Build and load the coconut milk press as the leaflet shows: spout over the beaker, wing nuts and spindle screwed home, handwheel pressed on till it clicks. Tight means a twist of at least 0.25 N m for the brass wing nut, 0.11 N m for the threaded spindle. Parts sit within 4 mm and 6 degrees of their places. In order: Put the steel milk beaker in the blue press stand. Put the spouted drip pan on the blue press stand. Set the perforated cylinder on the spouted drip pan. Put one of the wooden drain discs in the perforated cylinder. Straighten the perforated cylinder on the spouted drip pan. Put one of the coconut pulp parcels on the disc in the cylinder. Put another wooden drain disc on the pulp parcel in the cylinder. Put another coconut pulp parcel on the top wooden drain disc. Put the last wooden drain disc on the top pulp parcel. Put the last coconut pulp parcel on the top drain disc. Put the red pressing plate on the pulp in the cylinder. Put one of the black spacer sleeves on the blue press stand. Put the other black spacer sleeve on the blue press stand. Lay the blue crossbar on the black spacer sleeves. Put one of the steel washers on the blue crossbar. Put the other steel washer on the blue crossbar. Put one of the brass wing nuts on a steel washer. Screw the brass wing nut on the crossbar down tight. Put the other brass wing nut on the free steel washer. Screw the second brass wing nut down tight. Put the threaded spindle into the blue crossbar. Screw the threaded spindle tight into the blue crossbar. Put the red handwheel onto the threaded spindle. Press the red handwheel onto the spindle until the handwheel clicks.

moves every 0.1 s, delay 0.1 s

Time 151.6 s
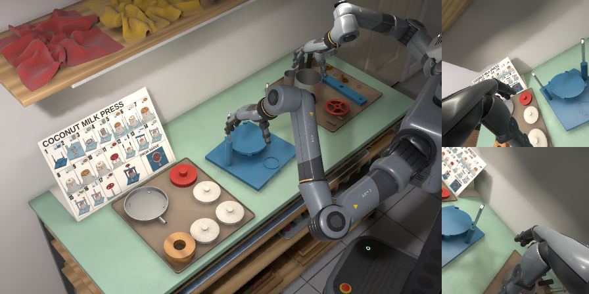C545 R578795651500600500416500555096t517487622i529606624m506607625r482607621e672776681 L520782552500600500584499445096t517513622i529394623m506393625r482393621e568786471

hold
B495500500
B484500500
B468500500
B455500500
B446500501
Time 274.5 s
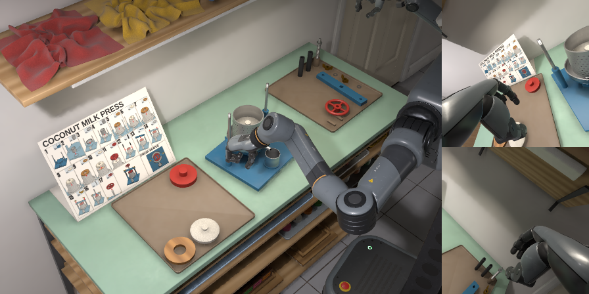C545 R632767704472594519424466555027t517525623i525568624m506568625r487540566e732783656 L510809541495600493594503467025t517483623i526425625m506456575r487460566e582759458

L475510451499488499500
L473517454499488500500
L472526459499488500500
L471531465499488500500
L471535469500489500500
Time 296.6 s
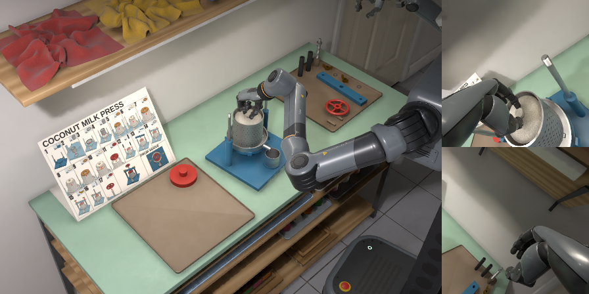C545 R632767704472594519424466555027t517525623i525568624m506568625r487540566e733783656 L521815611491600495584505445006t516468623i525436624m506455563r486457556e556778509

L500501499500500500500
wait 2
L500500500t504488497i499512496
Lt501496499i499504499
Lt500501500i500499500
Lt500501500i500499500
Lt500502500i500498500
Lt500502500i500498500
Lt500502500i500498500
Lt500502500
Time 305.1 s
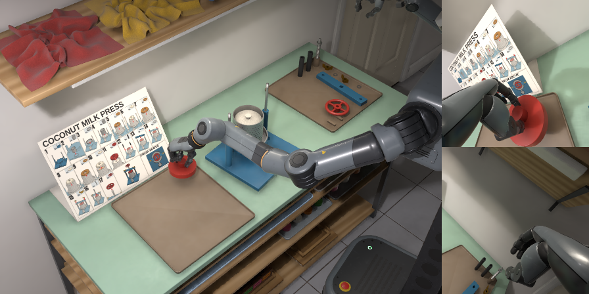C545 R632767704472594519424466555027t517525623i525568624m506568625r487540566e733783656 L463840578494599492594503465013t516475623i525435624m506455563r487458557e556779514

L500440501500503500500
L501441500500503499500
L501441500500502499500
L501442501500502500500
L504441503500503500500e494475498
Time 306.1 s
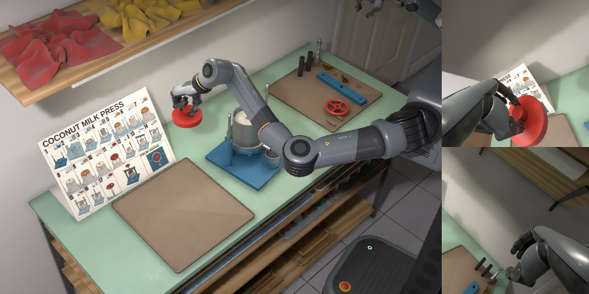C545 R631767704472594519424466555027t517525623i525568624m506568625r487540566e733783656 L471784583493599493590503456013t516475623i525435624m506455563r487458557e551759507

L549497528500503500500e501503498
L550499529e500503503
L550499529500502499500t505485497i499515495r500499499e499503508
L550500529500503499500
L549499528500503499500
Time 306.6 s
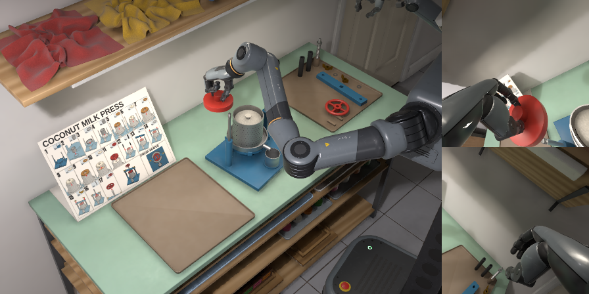C545 R632767704472594519424466555027t517525623i525568624m506568625r487540566e733783656 L500781599492599493587503451013t517475623i525435624m506455563r486457557e551762508

L548503527500503499500
L539515522500502500500
L529530516500503500500t502484496
L515540509
L504540503500502499500
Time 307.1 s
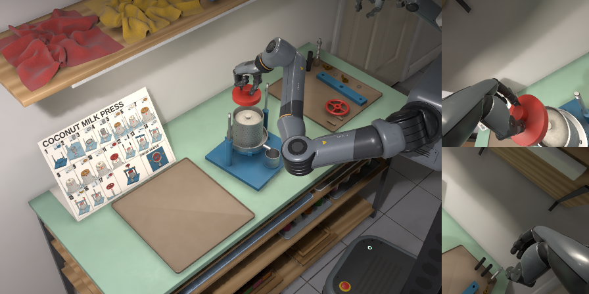C545 R632767704472594519424466555027t517525623i525568624m506568625r487540566e733783656 L519788610492599493585503447013t518475624i525435624m506455563r486457556e551767513

L500534499e504511493
L500525499e503507494
L501513499
hold
hold
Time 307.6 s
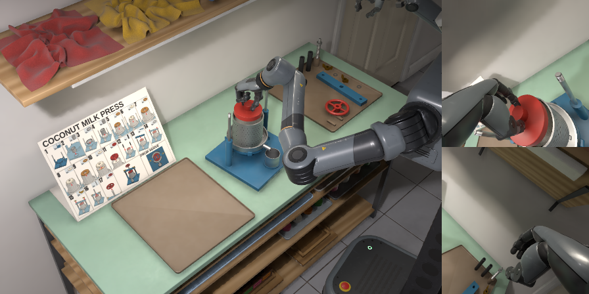C545 R632767704472594519424466555027t517525623i525568624m506568625r487540566e733783656 L521804611493600493584502446013t517475624i525435624m506455563r486457556e554773511

hold
L500498500
hold
hold
L500497500
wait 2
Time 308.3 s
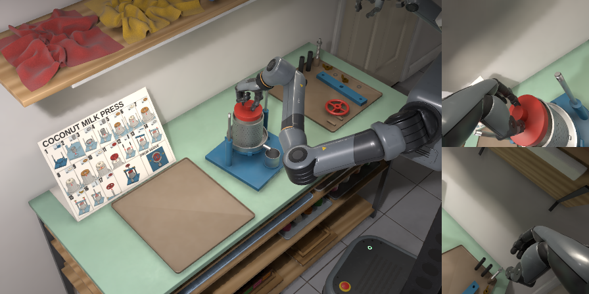C545 R632767704472594519424466555027t517525623i525568624m506568625r487540566e733783656 L520804611493600493584502446013t517475624i525435624m506455563r486457556e553773511

L501499500
hold
hold
hold
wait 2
L500502500501500500500
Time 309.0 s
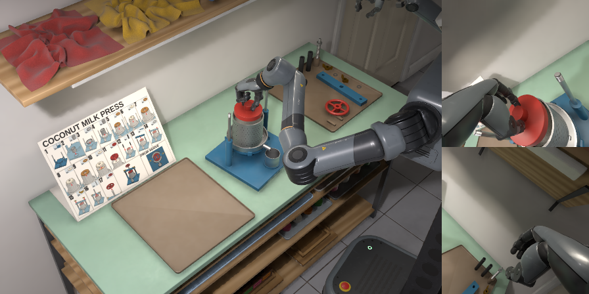C545 R632767704472594519424466555027t517525623i525568624m506568625r487540566e733783656 L520804611493600493584502446013t517475624i525435624m506455563r486457556e553773511

L501507500
L501509499
L501509499501501500500
L501509500
L501508500
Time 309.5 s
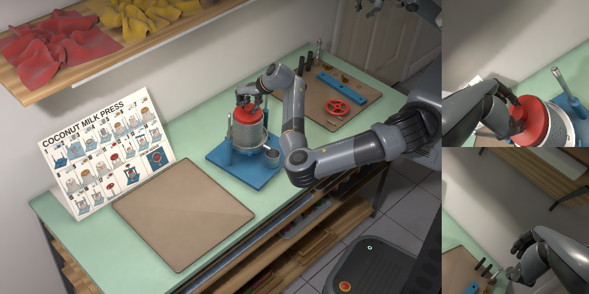C545 R632767704472594519424466555027t517525623i525568624m506568625r487540566e733783656 L521809611493600495583503445013t517475624i525435624m506455563r486457556e554774510

L501504500
hold
hold
hold
L500499500t501492498i499508498
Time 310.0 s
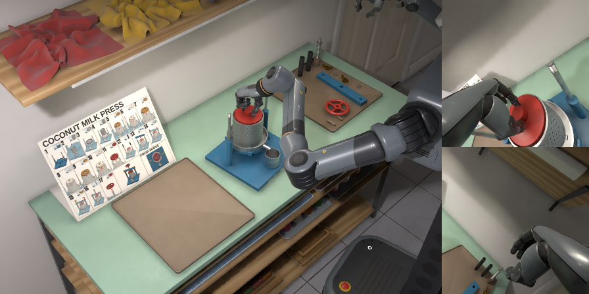C545 R632767704472594519424466555027t517525623i525568624m506568625r487540566e733783656 L521811611493600495583503445013t517475624i525435624m506455563r486457556e555776510

Lt501500500i500501500
Lt500501500i500499500
L501499499t500501500i500498500
Lt500502500i500498500
Lt500503500i500498500
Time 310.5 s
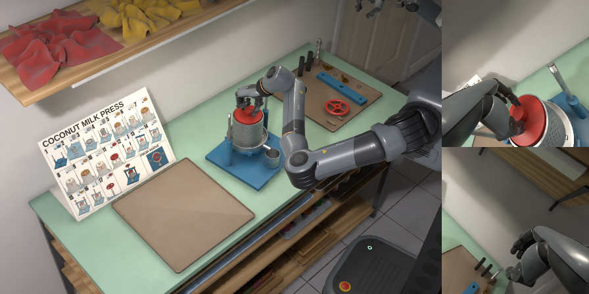C545 R632767704472594519424466555027t517525623i525568624m506568625r487540566e733783656 L521810611493600495583504445017t517477624i525433625m506455563r486457556e555776510

Lt500505500i500494500m500501504r500502504
Lm500500506r500503506
Lt500502500m500500506r500502507
Li500498500m500500506r500501506
Lm500500505r500500504
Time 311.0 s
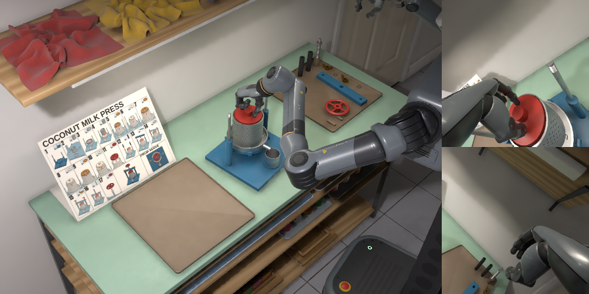C545 R632767704472594519424466555027t517525623i525568624m506568625r487540566e733783656 L521810611493600495583503445024t517482624i526427625m506456570r487460563e555776510

L500500500m500500504r500500503
Lm500500503
hold
hold
R495509502497507503500t500497500i500503500m500503499 L500494500
R489519505495514506500 L500487499
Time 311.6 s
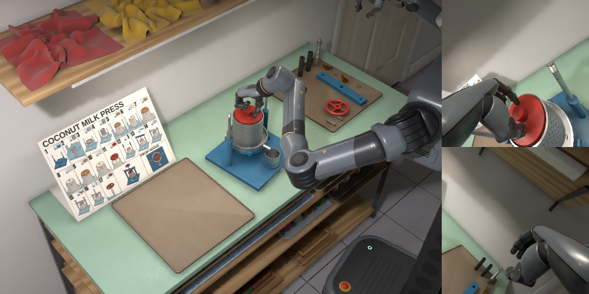C545 R632767704472594519425466556027t517525623i525568624m506569625r487540566e732783656 L521810611493600495583503445024t517482624i526426625m506456575r487460566e555775510

R486523506494516507500m500502500 L499481493501500501500
R487523505494516507500 L499478485502500502500
R487523505494516507500 L497476470503500503500
R487522504494516507500 L497476457504501503500e508483453
R487522504494515507500 L497476452504501503500e513479445
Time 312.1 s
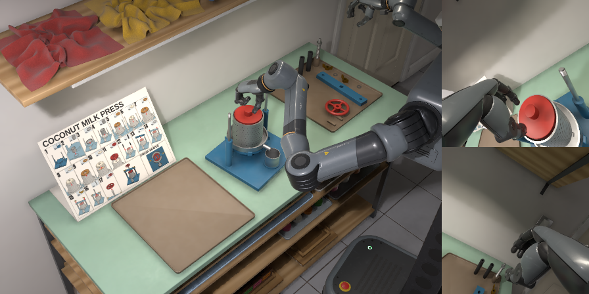C545 R624780707465592517450466579032t517522623i526571624m506571625r487540566e728790655 L520799602489599499583508445024t517482624i526426625m506456575r487460566e556770497

R487523504494516507500 L496475451505501504500e518474446
R487523505494516507500 L496475452505501504500
R488522505495515507500 L496476455504501503500
R491518504496512506500 L498481465503501502500
R493512503497508504500 L499486475502501502500
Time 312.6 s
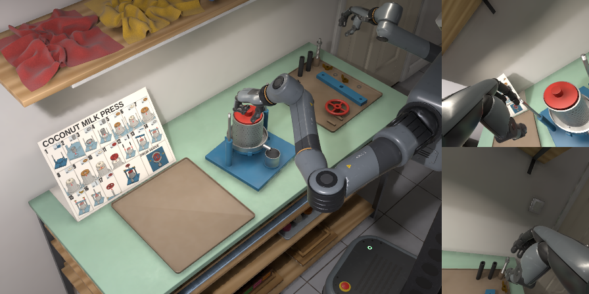C545 R617791710458589518479471593032t517522623i526571624m506571625r487540566e719798653 L517786577482598508581519444024t517482624i526426625m506456575r487460566e568753470

R495510503498507503500 L498490480502500502500e520465482
R494510502498506503500 L498491481501500502500
R494510502498507504500 L499490481501501501500e520482484
R493512502498509505500 L500486475503502501500e520524482
R491516503498511506500 L497482465504501502500e523550479
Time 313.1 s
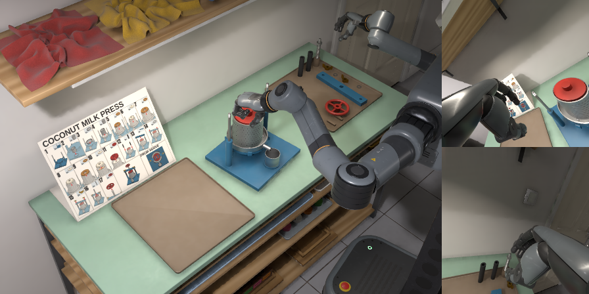C545 R614797711455587521494474596032t517522623i526571624m506571625r487540566e714803652 L517780567479597511579523443024t517482624i526426625m506456575r487460566e579745461

R488519503497513507500 L495480457504500503500
R487522504497515508500e480514492 L495478455504500504500
R487524505497516509500e479513491 L496479459503500504500
R487525505498516509500 L498483467502501503500
R487523504498516509500 L499489479
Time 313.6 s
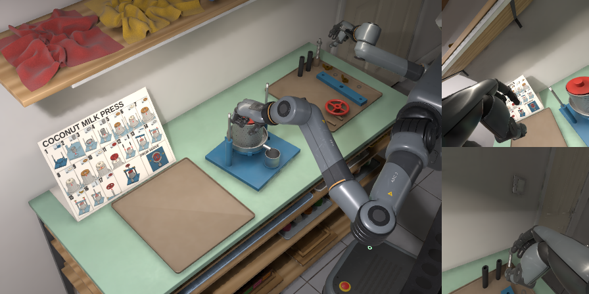C545 R607808714449581529523480595032t517522623i526571624m506571625r487540566e703810647 L515769546473594519577533445024t517482624i526426625m506456575r487460566e593767453

R486523504499516509500 L499496491500500500500
R486524504499516510500
R486525504499516510500
R487523504499516509500
R487523504499516509500
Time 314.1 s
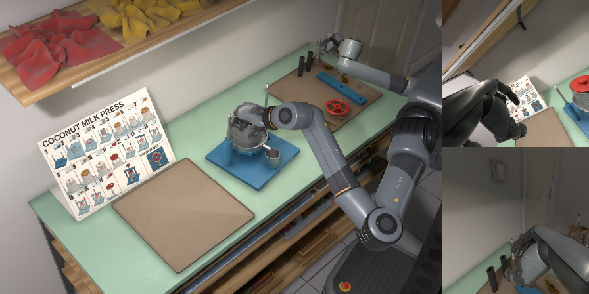C545 R600820717446572543553489584032t517522623i526571624m506571625r487540566e689816640 L514768542473594520576533445024t517482624i526426625m506456575r487460566e594768453

R486523504500515509500e475502494
R484525505500515510500e474500496
R484524508499513508500e474498498
R486521510499508505500
R490514509500504502500
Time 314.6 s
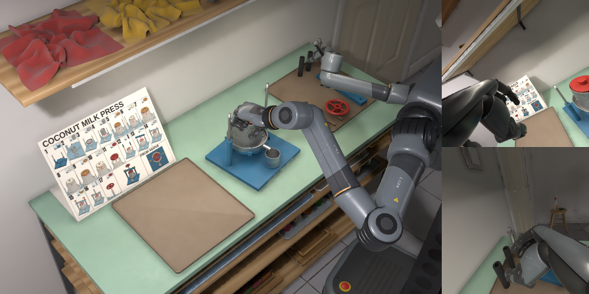C545 R593832720448565555573500569032t517522623i526571624m506571625r487540566e678816638 L514768542473594520576533445024t517482624i526426625m506456575r487460566e594768453

R496507505
hold
hold
hold
hold
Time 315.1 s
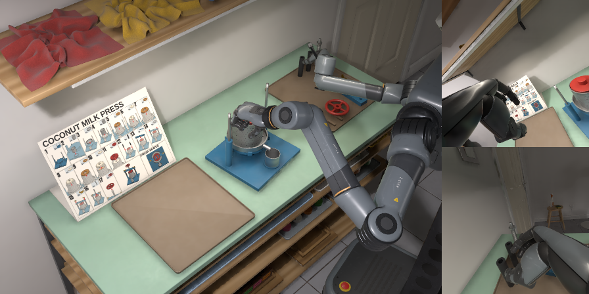C545 R590835723449564557575501566032t517522623i526571624m506571625r487540566e674815639 L514767542473594520576533445024t517482624i526426625m506456575r487460566e594768453

hold
R495506505
R490511509
R489512510
R491511509
R493509508
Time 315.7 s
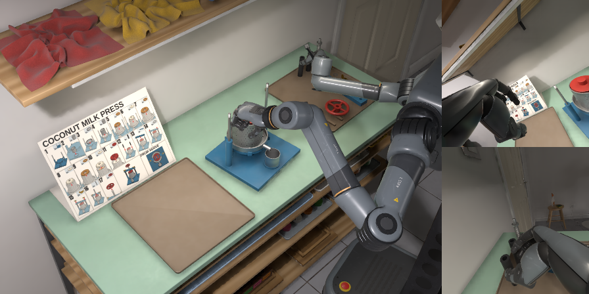C545 R587840726449564557575501566032t517522623i526571624m506571625r487540566e669813641 L514768542473594520576533445024t517482624i526426625m506456575r487460566e594768453

R494507507
R497505504
hold
hold
Rt500503500i500498500m500497500
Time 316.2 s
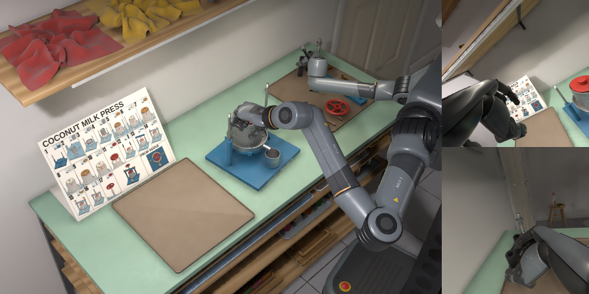C545 R584842729449564557575501566032t517522623i526571624m506571625r487540566e667811641 L514768542473594520576533445024t517482624i526426625m506456575r487460566e594768453

Rt500505500i500496500m500495500
Rt500505500m500495500
Rt500504500i500496500m500495500
Rt500504500i500496500m500495500
Ri500496500m500495500
Rt500504500i500496500m500495500
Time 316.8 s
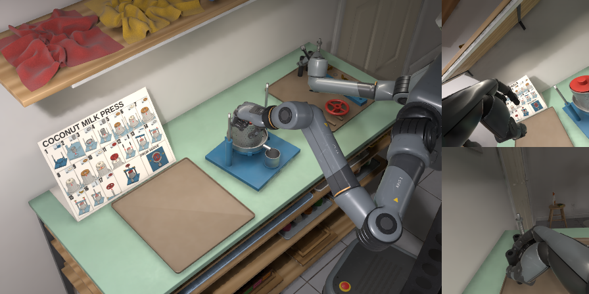C545 R584842729449564557575501566020t517528623i525566624m506564625r487540566e667811641 L514768542473594520576533445024t517482624i526426625m506456575r487460566e594768453

Rt500499500i500496500m500500499
Ri500496500
Rt500508498i500498499m500496498
Rt501517495i500496498m500492497r500500497
Rm500492498
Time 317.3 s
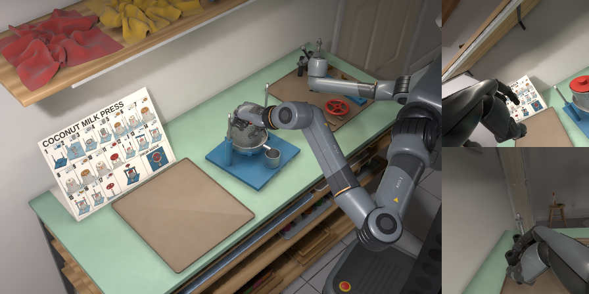C545 R585842729449564557575501566017t517529624i525562624m506561624r487540566e667811641 L514768542473594520576533445024t517482624i526426625m506456575r487460566e594768453

Rt502514496i500495498r500500497
Ri500494498r500500497
Rm500492497r500500497
Rt501514496
Ri499493498r500500497
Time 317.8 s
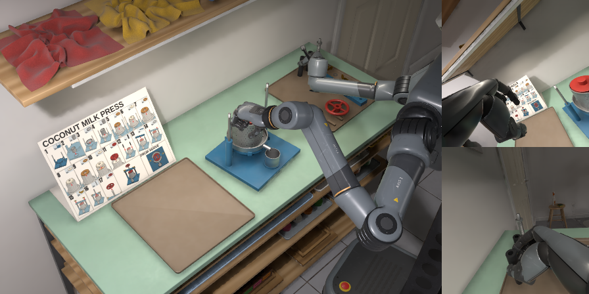C545 R585842729449564557575501566015t517530623i525563624m506561624r487540561e667811641 L514768542473594520576533445024t517482624i526426625m506456575r487460566e594768453

Rt501515496m500492497
Rr500501497
R499500501t502516495
R498500501m500491496
Rr500501499
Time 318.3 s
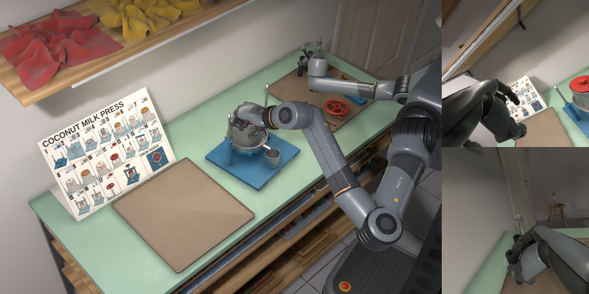C545 R584842729449564557575501566015t517531623i525563624m506561624r487541557e667811642 L514767542473594520576533445024t517482624i526426625m506456575r487460566e594768453

Rt502517495
Ri499492498r500501499
Rm500490496
R500498500t502518495
R500495500t502518494
R500489500
R500482500
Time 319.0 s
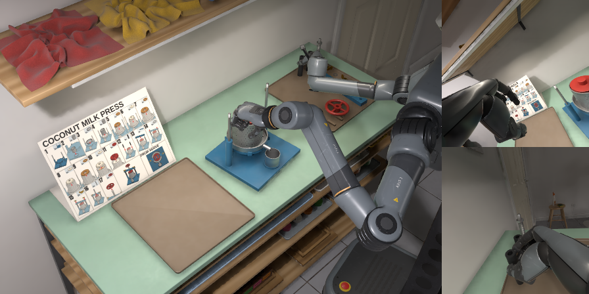C545 R584841729449564557575501566015t517531623i525563624m506561624r486543556e667811642 L514768542473594520576533445024t517482624i526426625m506456575r487460566e594768453

R498477497
R495475493500498500500
R489476483499493501500e505502499
R482478470498488501500e508504496
R477480461498484501500
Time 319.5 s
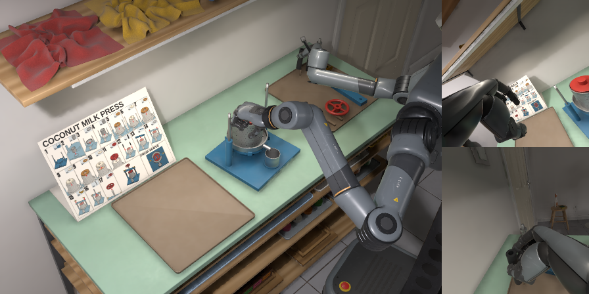C545 R581829723445564553570502571014t517531623i525563624m506561624r486543556e669812641 L514768542473594520576533445024t517482624i526426625m506456575r487460566e594768453

R474480458498483501500
R474481459498483501500
R474480458497482501500e500503495
R474480458497482501500e499501497
R474480459498483501500e496500497
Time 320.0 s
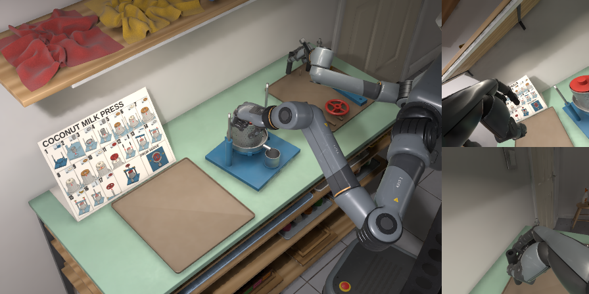C545 R566818700430565530544507590014t517531623i525563624m506561624r486543556e669814637 L514768542473594520576533445024t517482624i526426625m506456575r487460566e594768453

R474480459498483501500e493499497
R474480459497483501500e491498497
R473480459497483501500t503518494m500489495e490496500
R472480458497482501500e490493508
R474481459498482501500e490491512
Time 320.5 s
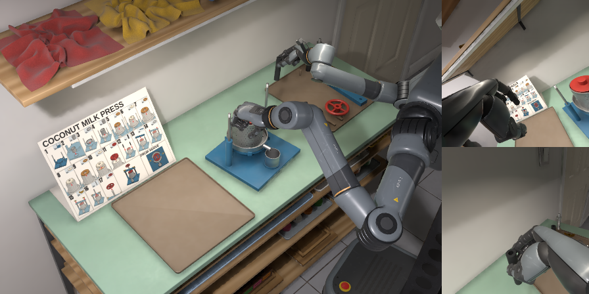C545 R551807677424564504514511598014t517531623i525563624m506561624r486543556e664812637 L514768542473594520576533445024t517482624i526426625m506456575r487460566e594768453

R474480460498483501500e486491508
R473479459497483500500e481490503
R472480459497482500500e479488502
R472480459498482500500e480482511
R472480459498483499500e478480511 L500500500
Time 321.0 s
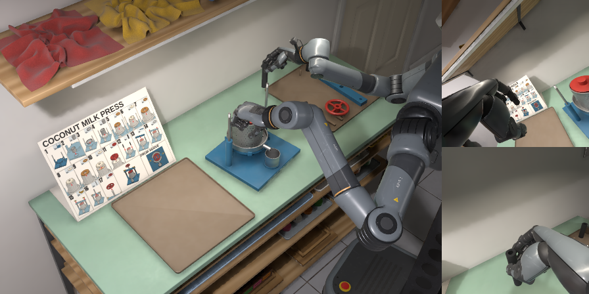C545 R537797654427563476482515597014t518531623i525563625m506560624r486543556e655806641 L514767542473594520576533445024t517482624i526426625m506456575r487460566e594768453

R473480460497483498500t500518494i499491497e475480506
R473479459497483499500e475476509
R472479459498483499500e475474507
R472480459498483499500e473470505
R471479458497482499500e473466505
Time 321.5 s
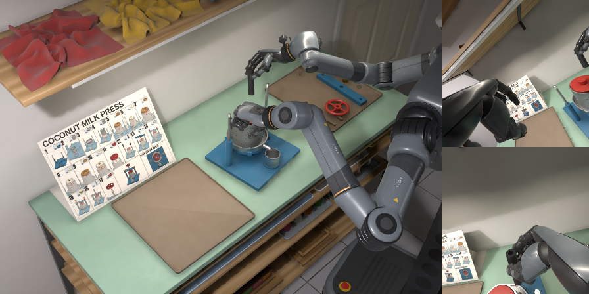C545 R522786630440564452453520586014t517531623i525562624m506560624r486543556e641792645 L514767542473594520576533445024t517482624i526426625m506456575r487460566e594768453

R472479460497483499500e473461505
R472479459498483499500e472457502
R472480459498483499500e473453498
R472481460498483499500e472449493
R473482462498485499500e473453483
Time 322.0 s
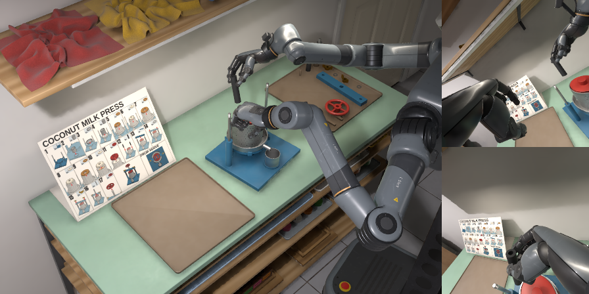C545 R507776607460563433428524565014t517531623i525562624m506560624r486543556e626769644 L514767542473594519576533445024t517482624i526426625m506456575r487460566e594768453

R478491471498489500500e480470479
R488506484499494500500
R495512495499497500500
R499507501
hold
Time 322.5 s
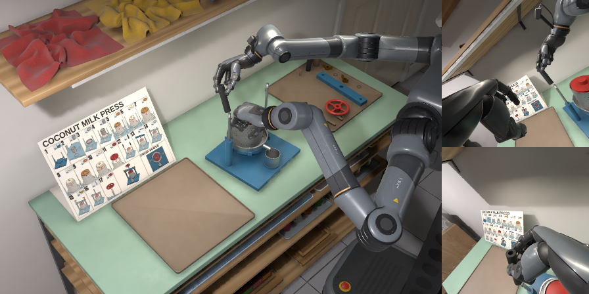C545 R500776596472561426419526553014t517531623i525562624m506560624r486543556e620762638 L514768542473594520576533445024t517482624i526426625m506456575r487460566e594768453

hold
hold
hold
hold
hold
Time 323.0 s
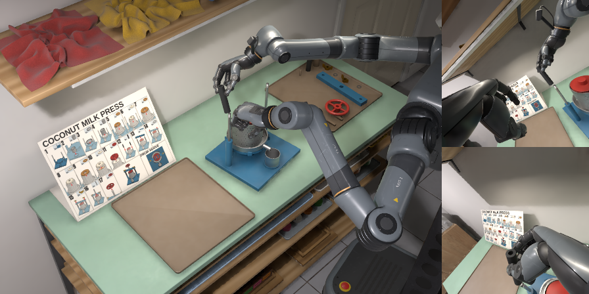C545 R500776596472561426419526553014t517531623i525562624m506560624r486543556e620762638 L514768542473594520576533445024t517482624i526426625m506456575r487460566e594768453

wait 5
R501499500
hold
hold
hold
R503500499504499502500
R505500498508498503500
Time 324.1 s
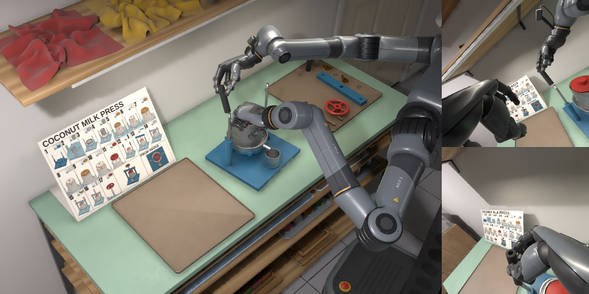C545 R500776596471563427419524553014t517531623i525562624m506560624r486543556e621762638 L514768542473594520576533445024t517482624i526426625m506456575r487460566e594768453

R504503498
R502505499i499492497m500489494
R501505500500500500500
R501503500
R502501500
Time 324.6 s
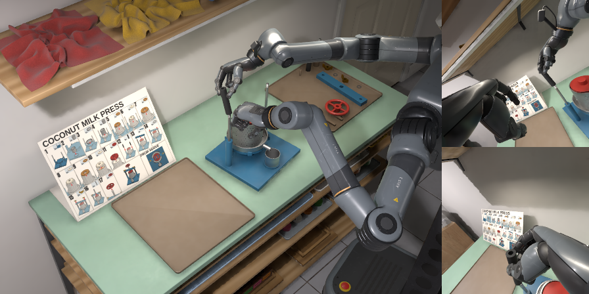C545 R501778595471566430418520553014t517531623i525562624m506560624r486543556e622763639 L514768542473594520576533445024t517482624i526426625m506456575r487460566e594768453

R502500499
R502500499
R502500499
R502500499502500502500
R503501498503500504500
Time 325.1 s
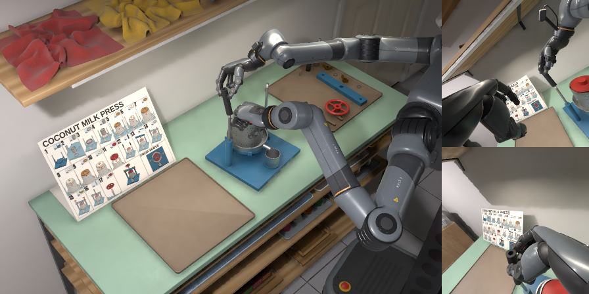C545 R502778595471566431418520553014t517531623i525562624m506560624r486543556e622764640 L514767542473594520576533445024t517482624i526426625m506456575r487460566e594768453

R503501498503500504500
R503500498502500504500
R504500498503500505500
R504502498503500506500
R504503497503500506500
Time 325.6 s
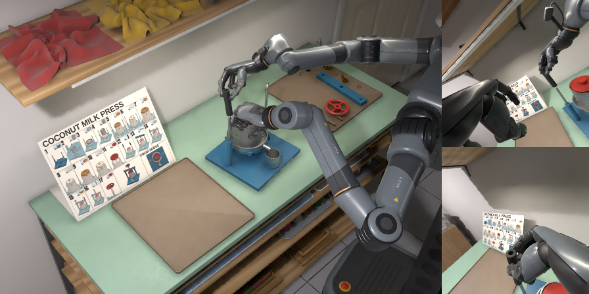C545 R504779594464567435417508554014t517531623i525562624m506560624r486543556e625768643 L514768542473594520576533445024t517482624i526426625m506456575r487460566e594768453

R505502497504500506500
R506503497505500507500
R506503496505500508500
R504503497503500505500
hold
